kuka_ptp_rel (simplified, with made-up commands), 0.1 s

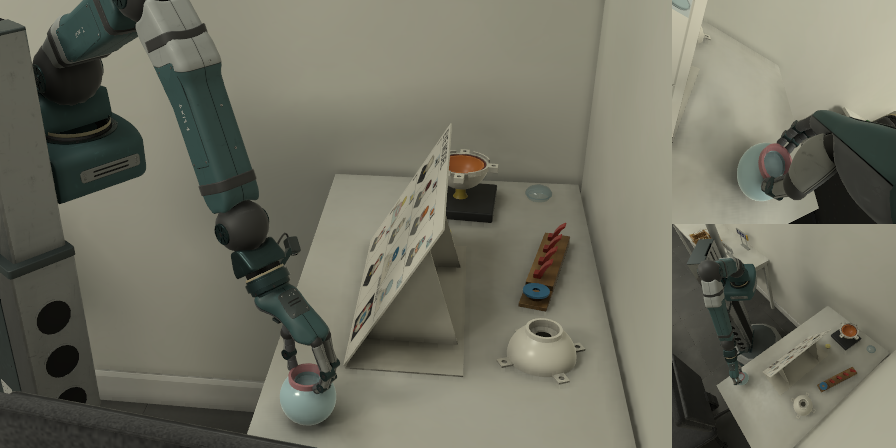R joints 90 51 105 -12 0, 77 -580 83, 0 0 -100, 0 -100 0, 48, tips 15 14 124, 24 77 125, 6 77 125. Torso joints 679. Base. Camera -597 -1381 887, 60 65 -47, 73 -68 -2

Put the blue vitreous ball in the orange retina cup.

PTP_REL {A1 -0.03, A2 -0.48, A3 0.30, A4 0.16, A5 0.02}
GRIP(33.5)
